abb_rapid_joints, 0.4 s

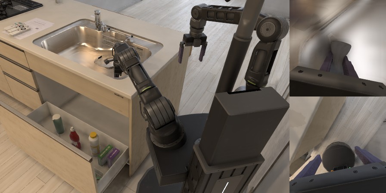R joints -52 10 -26 102 -14 78 30, 421 -81 986, 0 0 -100, 0 -100 0, 110. L joints 8 64 2 51 -34 64 92, 672 306 688, 2 14 -99, 100 -9 0, 32. Torso joints 438. Camera -565 432 1641, 73 -20 -65, -22 -97 4
T_ROB_R: MoveAbsJ [-52.1,10.4,-25.7,102.3,-13.6,77.8,30.4], vmax, fine, tool0;
T_ROB_R: g_MoveTo 110.0;
T_ROB_L: MoveAbsJ [8.4,64.5,2.2,51.0,-33.8,63.7,92.4], vmax, fine, tool0;
T_ROB_L: g_MoveTo 31.7;
Set_torso [438.4];

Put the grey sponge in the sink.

T_ROB_R: MoveAbsJ [-52.1,10.5,-25.7,102.2,-13.6,77.8,30.4], vmax, fine, tool0;
T_ROB_L: MoveAbsJ [8.4,64.7,2.2,50.7,-33.8,63.8,92.4], vmax, fine, tool0;
T_ROB_L: g_MoveTo 71.7;
